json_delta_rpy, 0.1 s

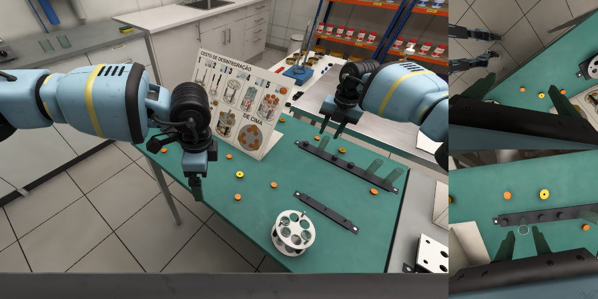R 623 -364 109, 0 -1 -100, -55 -84 1, 36. L 411 59 150, 0 -1 -100, 100 -1 0, 110. Base. Head 0 47. Camera 121 0 561, 68 0 -73, 0 -100 0

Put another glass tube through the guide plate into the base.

{"right": {"position": {"x": 0.0, "y": -0.2, "z": -7.0}}}
